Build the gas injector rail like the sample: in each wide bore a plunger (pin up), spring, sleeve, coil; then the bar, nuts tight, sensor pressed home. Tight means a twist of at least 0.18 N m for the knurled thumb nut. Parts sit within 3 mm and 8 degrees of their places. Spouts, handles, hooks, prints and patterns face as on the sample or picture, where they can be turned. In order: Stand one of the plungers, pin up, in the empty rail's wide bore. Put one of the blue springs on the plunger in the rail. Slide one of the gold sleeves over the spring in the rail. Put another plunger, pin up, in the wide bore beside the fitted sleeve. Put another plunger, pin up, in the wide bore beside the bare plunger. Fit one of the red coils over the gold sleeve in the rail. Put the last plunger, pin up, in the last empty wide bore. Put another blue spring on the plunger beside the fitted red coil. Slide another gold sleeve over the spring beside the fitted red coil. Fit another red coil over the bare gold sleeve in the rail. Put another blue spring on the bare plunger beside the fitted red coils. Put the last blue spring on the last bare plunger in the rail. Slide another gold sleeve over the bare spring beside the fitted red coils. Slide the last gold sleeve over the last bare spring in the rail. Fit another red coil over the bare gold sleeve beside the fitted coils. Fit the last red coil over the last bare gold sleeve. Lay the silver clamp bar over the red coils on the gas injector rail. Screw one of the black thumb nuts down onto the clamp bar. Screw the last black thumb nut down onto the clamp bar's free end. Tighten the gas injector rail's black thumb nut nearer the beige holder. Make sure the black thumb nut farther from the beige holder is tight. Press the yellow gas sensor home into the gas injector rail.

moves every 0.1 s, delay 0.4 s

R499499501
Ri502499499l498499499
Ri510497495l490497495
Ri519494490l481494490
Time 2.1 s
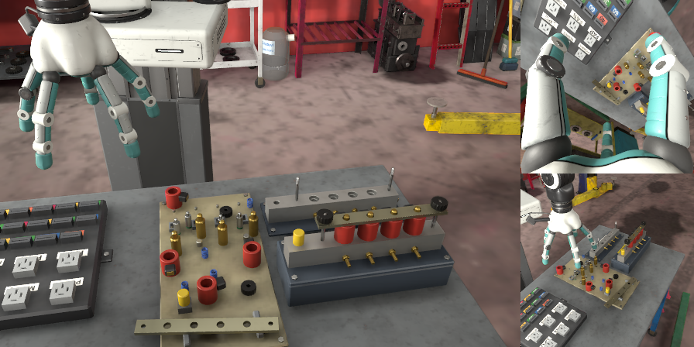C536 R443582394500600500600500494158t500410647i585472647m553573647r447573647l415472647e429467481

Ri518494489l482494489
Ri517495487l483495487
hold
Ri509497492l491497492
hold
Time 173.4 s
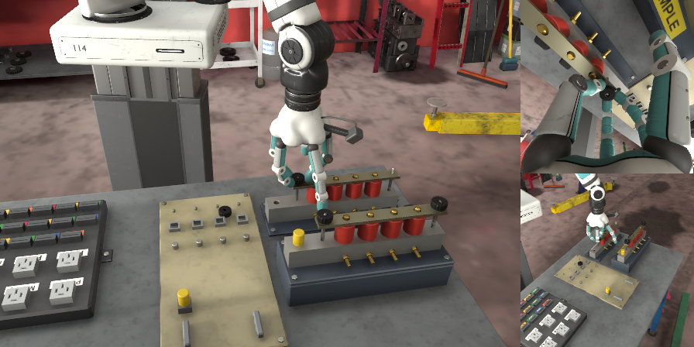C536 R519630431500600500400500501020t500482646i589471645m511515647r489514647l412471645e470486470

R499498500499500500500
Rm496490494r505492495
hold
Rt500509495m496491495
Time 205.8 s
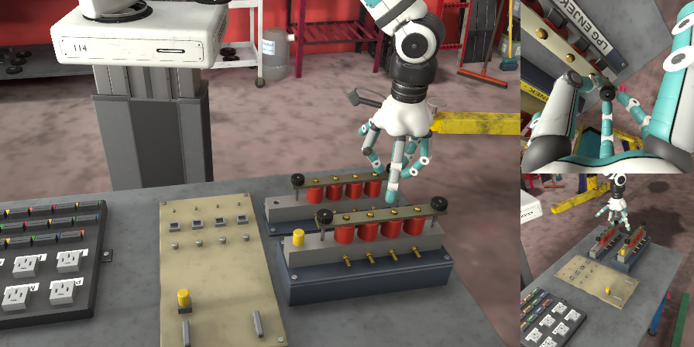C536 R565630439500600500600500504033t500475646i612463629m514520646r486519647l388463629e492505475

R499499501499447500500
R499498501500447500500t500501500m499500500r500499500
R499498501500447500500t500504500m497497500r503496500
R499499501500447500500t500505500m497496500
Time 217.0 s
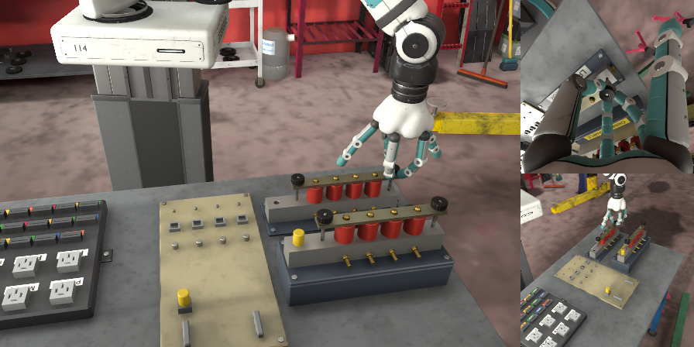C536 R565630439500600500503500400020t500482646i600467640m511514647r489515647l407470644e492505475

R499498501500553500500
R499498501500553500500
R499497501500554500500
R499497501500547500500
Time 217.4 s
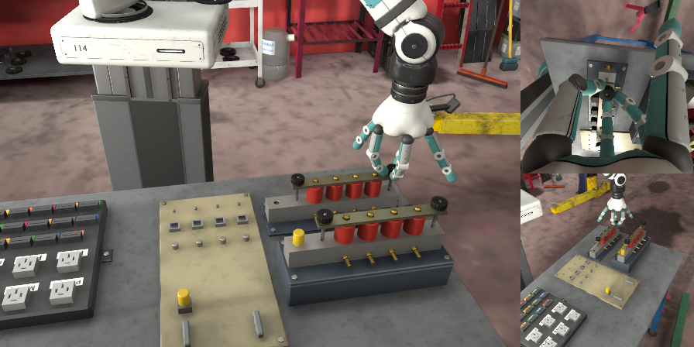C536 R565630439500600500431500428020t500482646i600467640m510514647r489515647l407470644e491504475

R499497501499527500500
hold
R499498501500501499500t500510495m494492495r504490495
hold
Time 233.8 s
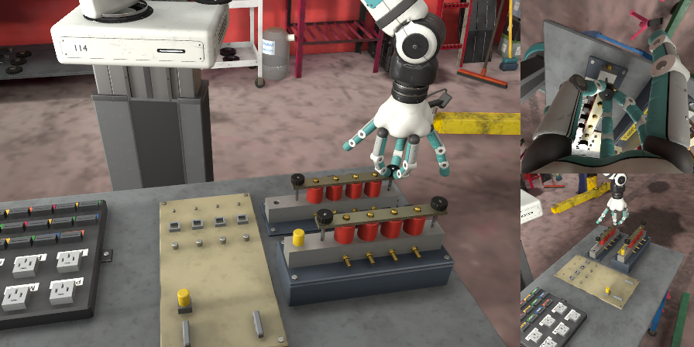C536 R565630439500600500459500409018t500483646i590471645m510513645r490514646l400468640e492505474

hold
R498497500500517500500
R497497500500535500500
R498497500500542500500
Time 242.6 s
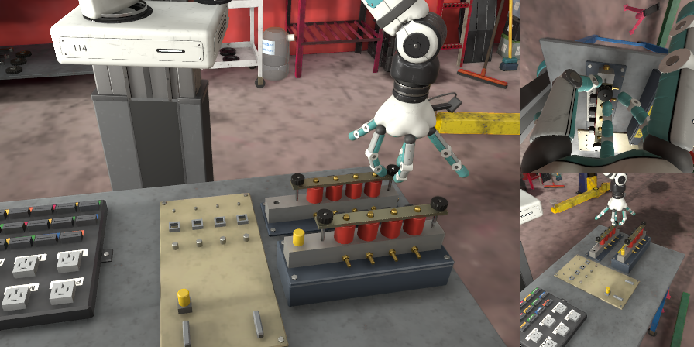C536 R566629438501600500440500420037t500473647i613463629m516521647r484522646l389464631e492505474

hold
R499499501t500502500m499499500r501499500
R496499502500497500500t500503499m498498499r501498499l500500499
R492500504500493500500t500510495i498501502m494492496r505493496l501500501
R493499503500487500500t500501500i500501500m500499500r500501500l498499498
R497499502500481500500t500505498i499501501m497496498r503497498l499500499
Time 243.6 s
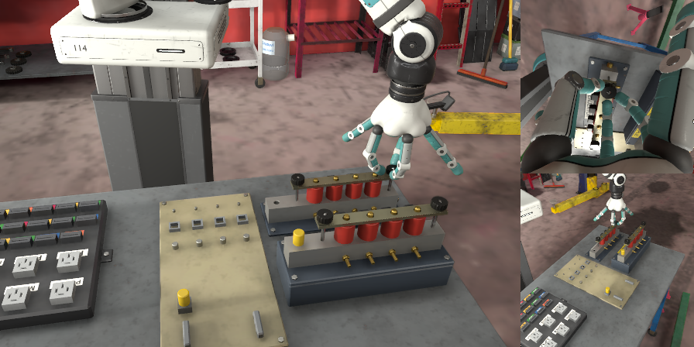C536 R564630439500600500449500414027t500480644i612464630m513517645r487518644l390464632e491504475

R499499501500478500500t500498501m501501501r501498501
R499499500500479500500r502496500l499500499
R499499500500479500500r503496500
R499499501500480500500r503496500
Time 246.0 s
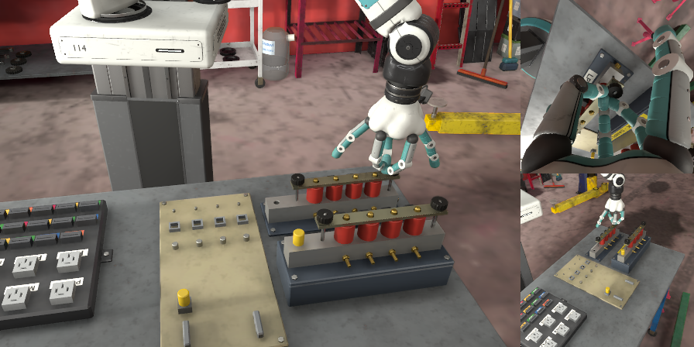C536 R562631440498600500486500401003t500490640i594469643m497511638r494499638l405469643e491504475

Rt500518486m498486493r512493492l501500500
Rt500507495i508498496m504493499r506502499l494498496
Rt500494501i516495490m513505506r496516506l485495490
Rt500483505i517494489m519513508r489524508l484495489
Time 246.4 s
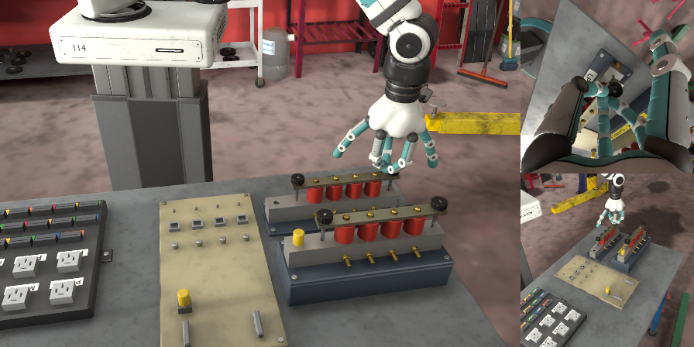C536 R562630440498600500486500401002t500490641i590471645m497510638r493498638l408470644e491504475

Rt500483505i515495489m521514509r490524508l488496491
Rm524514510l492497494
Rt500497501i505498495m521511507r499507501l495498496
Ri502499498m506502501l497499497
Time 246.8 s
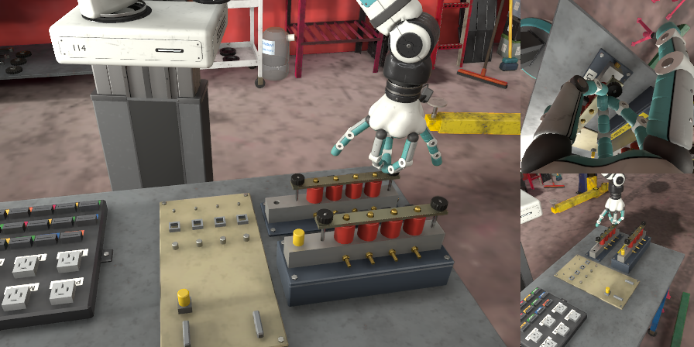C536 R562630440498600500486500401004t500488641i597469641m497510638r492499638l403468641e491504475

R498498501t500501500m498497499r501501501
R501498500500498499500t500501500m495495499
R503498499500496499500
R503498499500493500500t500501500m497498499r501499500
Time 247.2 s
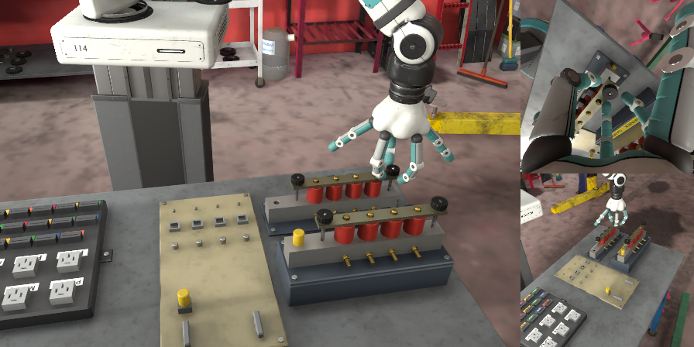C536 R564630439499600500485500401042t500472646i611464630m520525648r483521646l389464631e491504475

R501499500500489500500
R500499501500482500500
R499499501500476500500m499500500
R499499501500477500500
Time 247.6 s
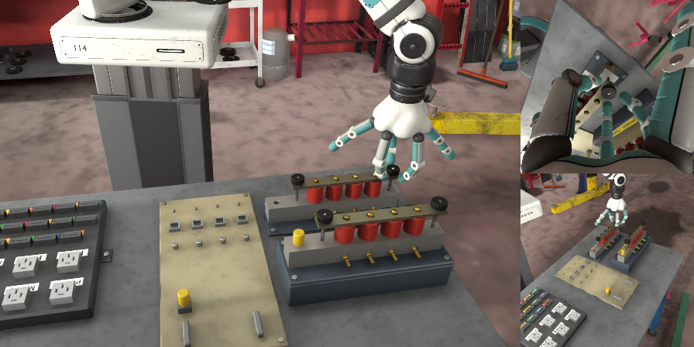C536 R564630439500600500488500401040t500473647i613463629m518522647r484522647l388463629e491504475

R499499501500482499500
R499499501500490499500
hold
R499499500
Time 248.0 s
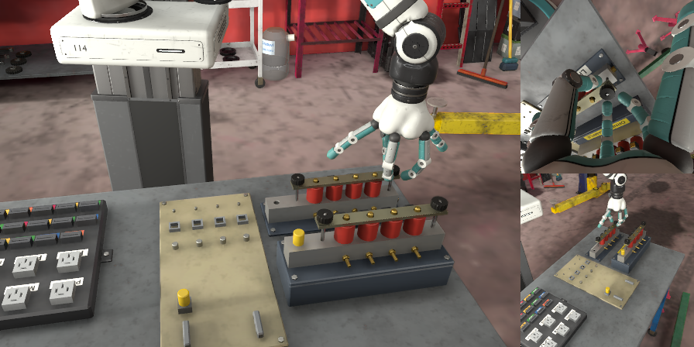C536 R565630439499600500518500402037t500473647i613463629m516521646r484522647l388463629e492505475

hold
Rt500502500m499498500r502498500
Rt500505500m497496500r503496500
Rr503496500
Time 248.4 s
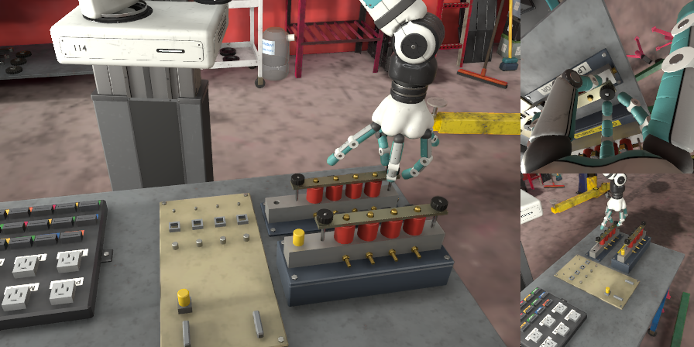C536 R565630439500600500530500405037t500473647i613463629m516521646r484522647l388463629e491504475

Rt500505500m497496500r503495500
Rt500505500m497496500r503495500
Rt500505500m497496500r503495500
Rt500500499m497496500r504495500
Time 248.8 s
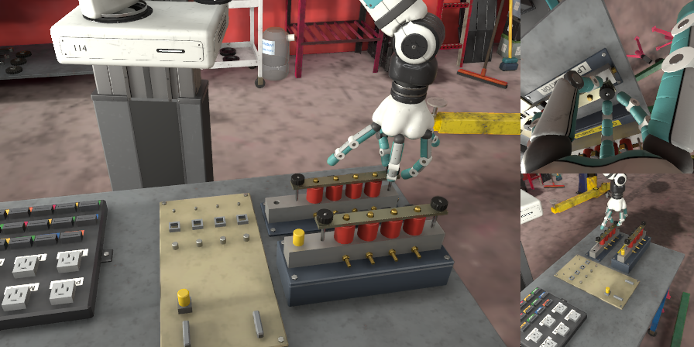C536 R565630439500600500530500405031t500477647i613463629m514519647r486519647l388463629e492505474

Rt500508495i499501501m495494496r505493495l500500501
Rt500521487i496502504m489485489r511485488l502501502
Rt500531478i494502505m484478481r516478480l506502505
Rt500531477i494502505m484478480r517477480l506502505
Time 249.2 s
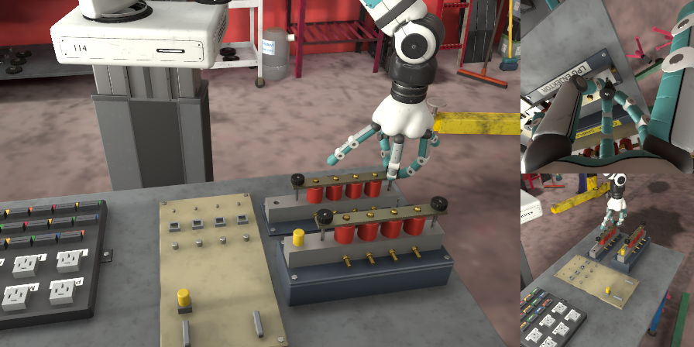C536 R565630439500600500530500405023t500481647i613463629m512516647r489515647l388463629e492505474

Rt500530478i494502505m484478481l506502505
Ri494502505l506502505
Ri494502504l506502504
Ri494502504l506502504
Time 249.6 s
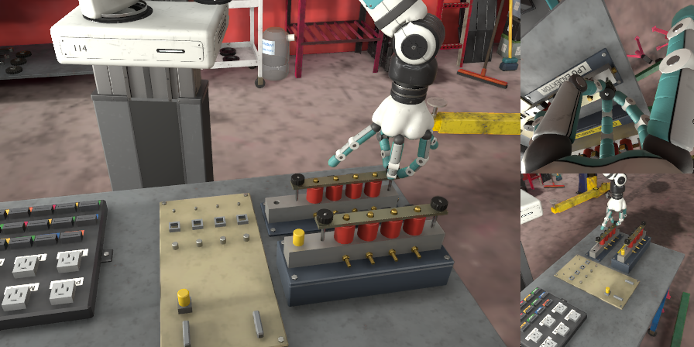C536 R565630439500600500530500405018t500482646i608465633m510514646r490513646l391465632e492505474

Ri494502504l506502504
Ri493502504m484477481l507502504
Rl507502504
Rl507502504
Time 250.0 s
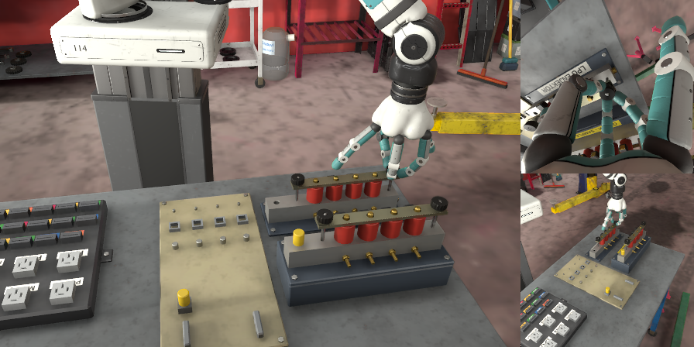C536 R565630439500600500530500405018t500483645i601467639m510514646r490513646l399467638e492505474

R499497501i496501502m485477481l506502503
hold
hold
R499497501500520500500
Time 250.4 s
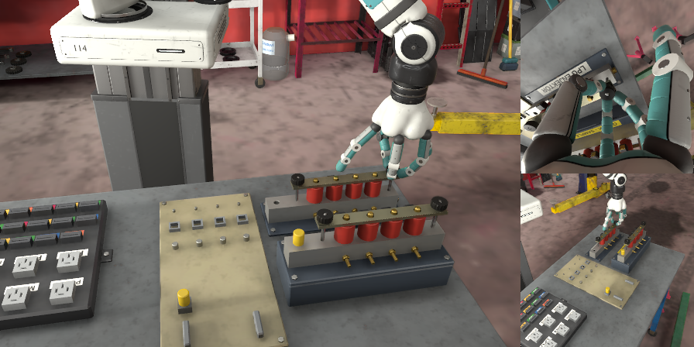C536 R565630439500600500530500405018t500482645i594470643m510514646r490513646l406469643e492505474

R499497501500536500500
R500497501500527500500i498501500m483478481r514476481
R500497501499510500500m480480481r511475481
hold
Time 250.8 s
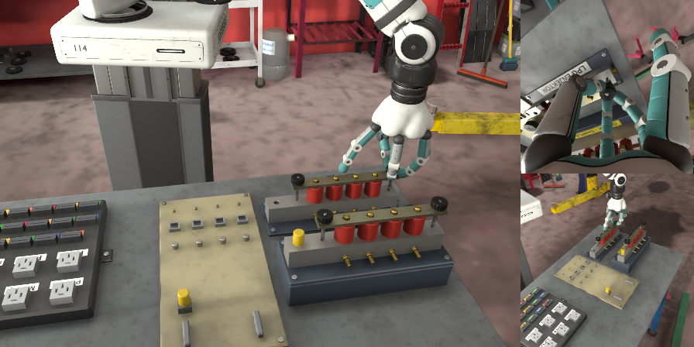C536 R565630439500600500527500404018t500482645i591470645m511514646r491513646l411471645e492505474

Rt500529479m479481481r510473481
Rt500523486m484484487r508479487
Rt500508496m494495496r503492496
Rt500499500m501500500r500501500
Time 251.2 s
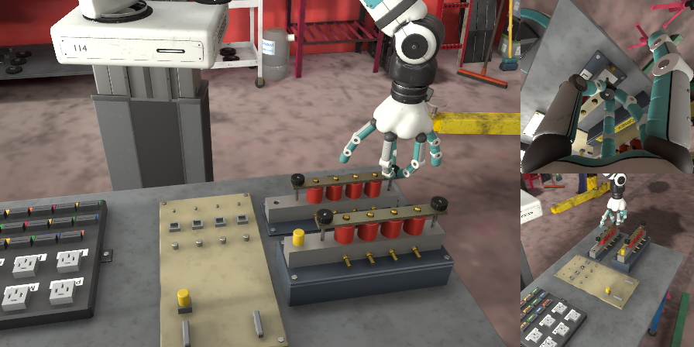C536 R565630439500600500496500400019t500483645i588471645m514511646r494516646l411471645e492505475

hold
Rt500500499m500500499r500500499
Rt500500499m500501499r500500499
Rt500498499i503499499m501504500r497502499l497499499
Rt500495500i509497495m502506501r494504500l490497495
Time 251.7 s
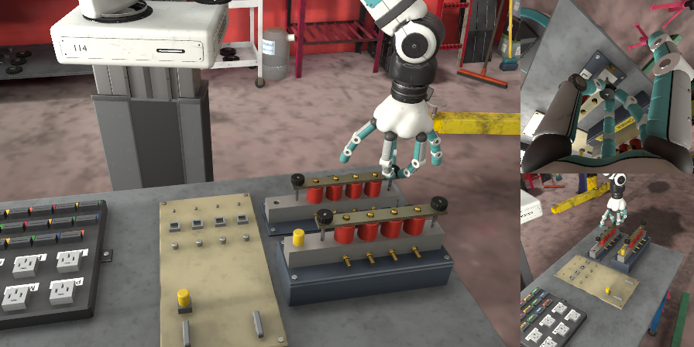C536 R565630439500600500496500400021t500481646i589471645m514512646r493517647l411471645e492505475

Rt500494501i515495491m501506501r493503500l487496492
Rt500497501i514495491r495502501l487496492
Ri514495490m499503500l487496490
Rr499500500l490497492
Ri507498495l493498494
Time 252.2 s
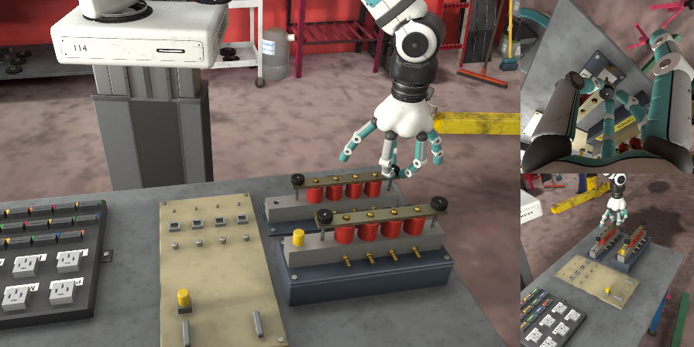C536 R565630439500600499496499400026t500479645i590471644m515514646r491519646l409470644e492504475

hold
Rl498499498
hold
hold
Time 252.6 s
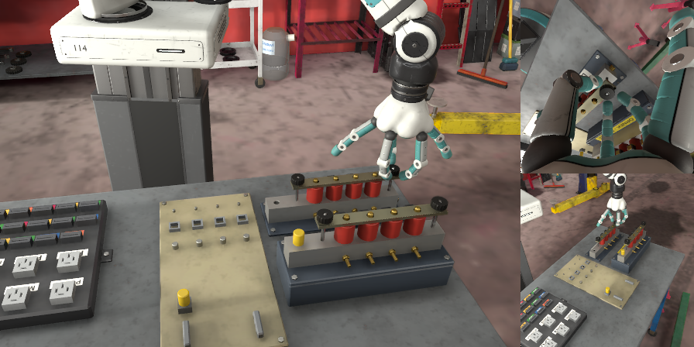C536 R565630439500600499496499400035t500475646i609464632m515520646r486521646l391465633e492504475

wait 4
R497500501
R496500501t500501500m499499500r500499500
R495499501t500504500m497497500r502496500
R496498500t500504500
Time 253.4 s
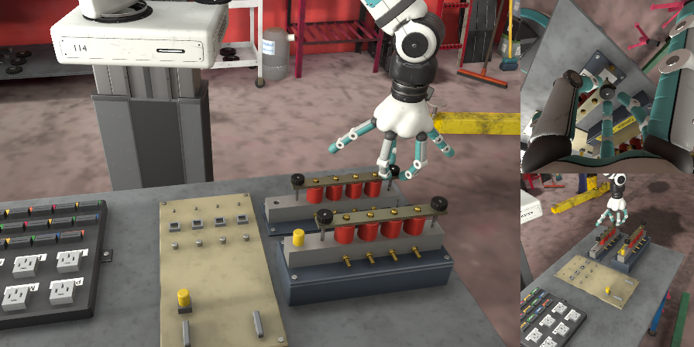C536 R565630439500600500496499400035t500475646i613463629m515520646r485521646l387463629e492504475

Rt500504500m497496500r502497500
R498499501t500504500m497496500r503497500
Rt500504500m500499500r503497500
Rr503496500
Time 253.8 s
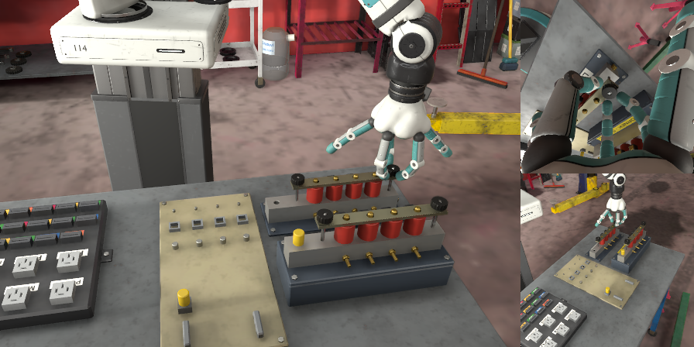C536 R563630439500600500496500400030t500477646i613463629m513519646r486519646l387463629e491504475

Rt500499500m500500499r502496500
Rr502496500
Rr503496500
Rr503496500
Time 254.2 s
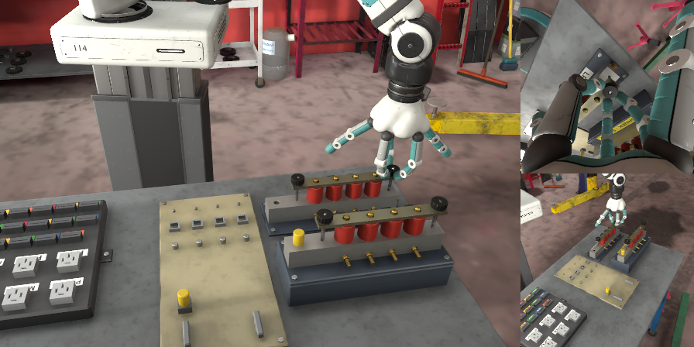C536 R563630439500600499496499400024t500481647i613463629m513518647r489515646l387463629e491503475

R499499501500502500500t500506497m497495497r503496497l500500501
R501499501500509500500t500518490i498501502m490486492r509488490l503501503
R502499501500517500500t500527482i494502505m485479485r515480482l506502505
R504498500500520499500t500522486i493502506m487482488r513483486l506502505
R506497500500520499500t500524483i494502505m487480485r513482485l506502505
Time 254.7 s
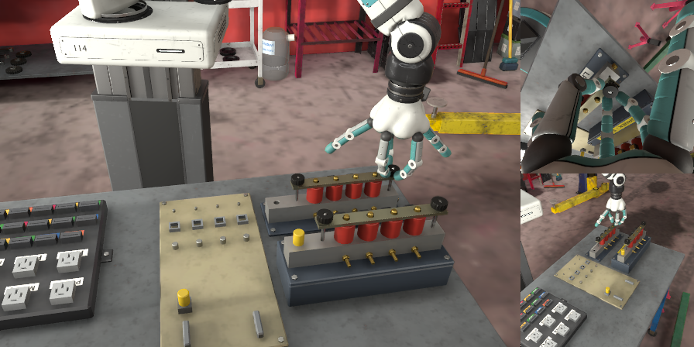C536 R563630439500600499496499400022t500480647i613463629m513518647r492511647l387463629e491503475

R506497499500513499500t500526481i494502505m485478483r513480483l506502505
Rt500528479i494502505m483477482r513478482l506502504
Ri494502504l506502504
Ri497501502l506502504
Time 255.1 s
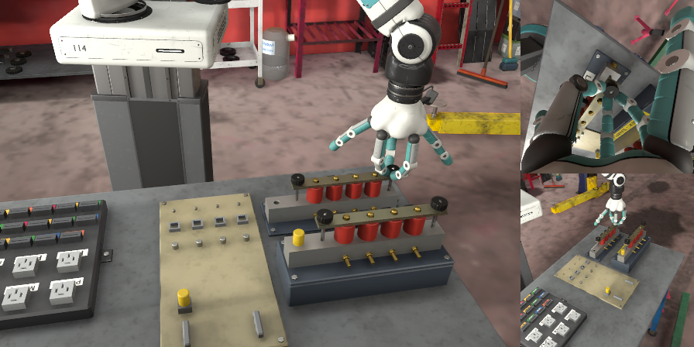C536 R563630439499600500476500403016t500484645i608465634m511516646r494509645l392465633e491504475

R505497499499503499500i499500501l507502504
R505497499499514499500i497501502l507502504
R506497498499523498500t500527480i497501502l507502504
R506497498499518498500i499500501m482478481r512478482l506502503
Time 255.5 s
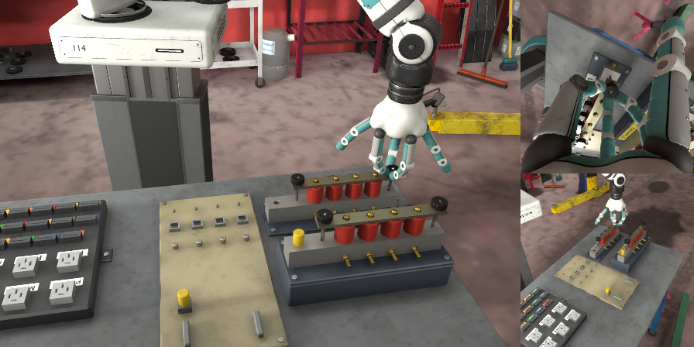C536 R563630439499600501465500406016t500484645i601467640m512516646r494510645l399467639e492505474

Rt500528479i499500500m482478482r513478481
hold
Rt500523482m496480488r515487486
R499499499500500500500t500522483i497501501
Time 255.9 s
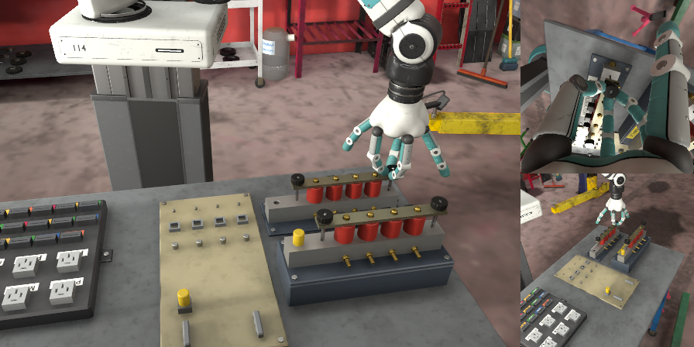C536 R563630440498600500450499413016t500484645i597468642m513515646r495511645l407470643e492505475

Ri496502502
R500499498i495502502r514492489
Ri495502502
R499499500500500500500
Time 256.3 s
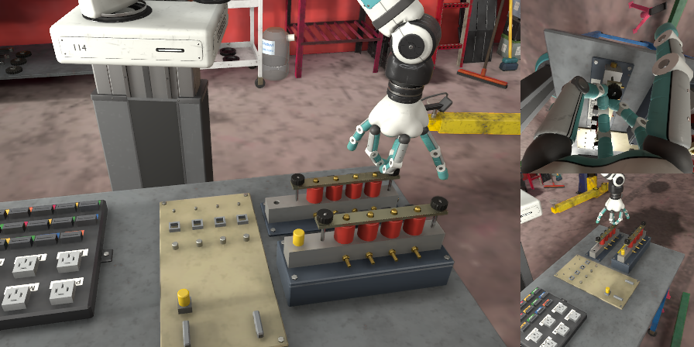C536 R563631441498600500445499417005t500489642i596468642m496513640r493498639l411471645e492505475

Rm498483490r514493490
hold
hold
Rm498485491
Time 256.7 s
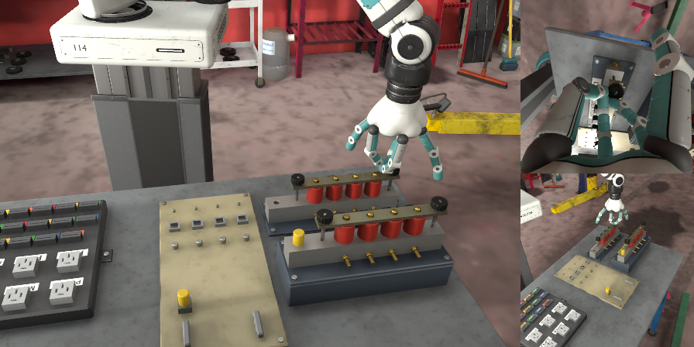C536 R562631441497600501445499417002t500491641i591470644m497511639r494496638l411471645e492504475

R499499501t500519483r515494489
hold
Rt500518484m498486491r514495490
Rt500516485r514496490
Rm497488491r512495490
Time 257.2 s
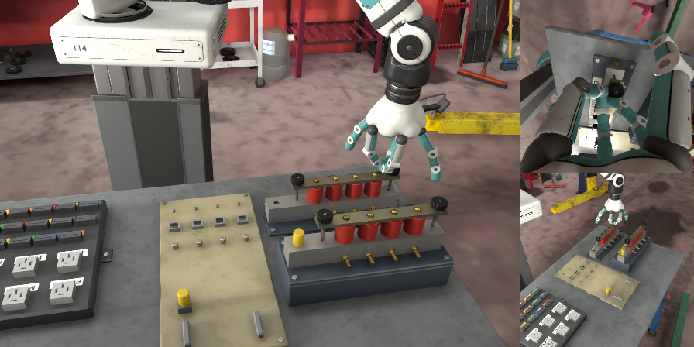C536 R562631441497600501445499417001t500491642i589471645m498508639r493496639l411471645e492504475

Rt500509490i504498498m501492495r508500495l495499498
Rt500493500i514495492m509504503r498513504l485495492
Rt500478506i519494488m517514507r489526509l485495491
R501498500t500476508i516495489m518515508r487528510l487496491
Rt500484506i512496491m516513507r492519507
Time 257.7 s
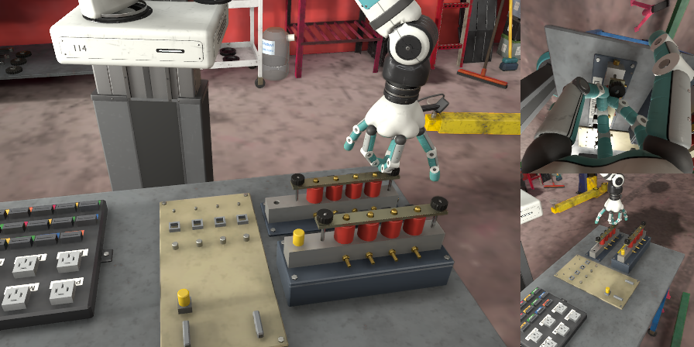C536 R561631441497600501445499417000t500493640i589471645m499507639r492497637l411471645e491504475

Rt500496502i506498495m514509506r497509504l494498495
Rt500501500i503499497m512506504r501504502
Rt500502500m511505504r502502502l496499497
Rm506502502r503501502l496499497
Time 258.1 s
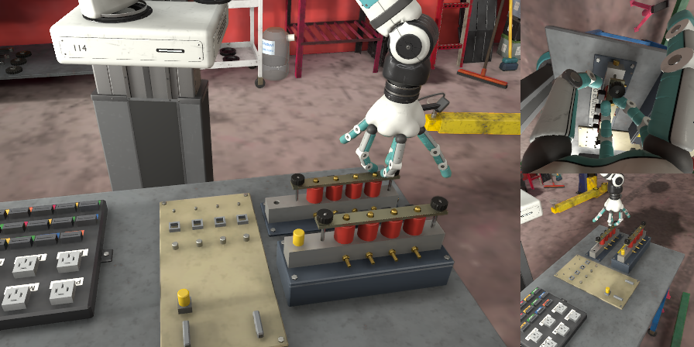C536 R561631442497600501445499417030t500474645i606465634m507518643r484517643l397466638e491504475

Rt500501500m497497499r504500502l496499496
Rt500501499m494496498l497499497
Rt500502500r504500501l496499496
Rm497498499r505500500l497499497
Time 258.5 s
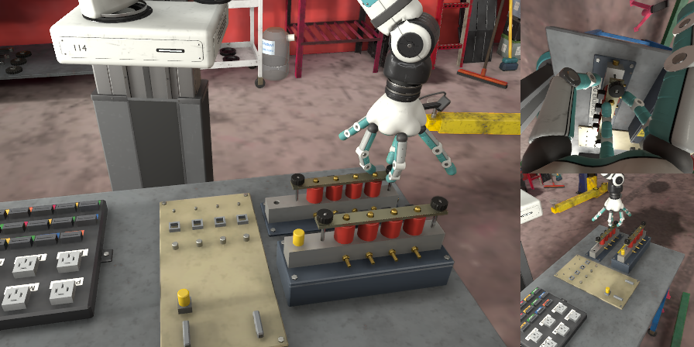C536 R562630442497600501445499417046t500470647i612463629m522526648r482523646l391465633e491504475

Rl496499496
Rr505500500
Rt500501500m499500500r506500500
hold
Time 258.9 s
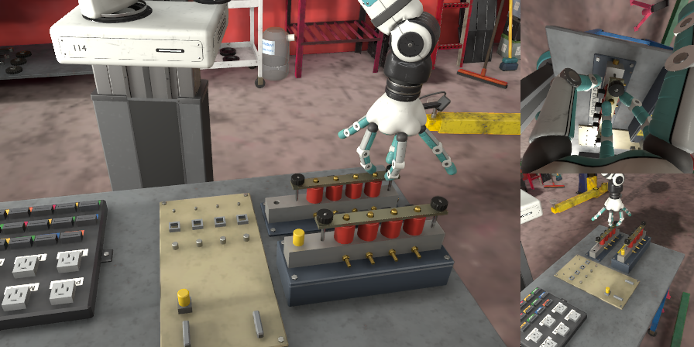C536 R562630441497600500445499417039t500472647i613463629m517522647r483522647l390465632e491504475

Rl496498496
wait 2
R505496496500500498500r506500499l499500499
R509488491499500496500
R507484492
R502484496r503502499l498499498
